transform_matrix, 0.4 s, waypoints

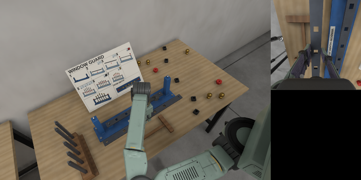R 612 21 104, 0 -1 -100, 94 -34 0, 30. Base. Camera 350 318 874, 43 -42 -80, -78 -62 -9
matrix: 0.338 0.941 -0.005 0.612 0.941 -0.338 -0.005 0.021 -0.007 -0.002 -1.000 0.104; gripper: 0.030
base: 0.000 0.000 0.000

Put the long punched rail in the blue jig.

matrix: 0.338 0.941 -0.001 0.669 0.941 -0.338 -0.002 0.000 -0.002 0.000 -1.000 0.206; gripper: 0.000
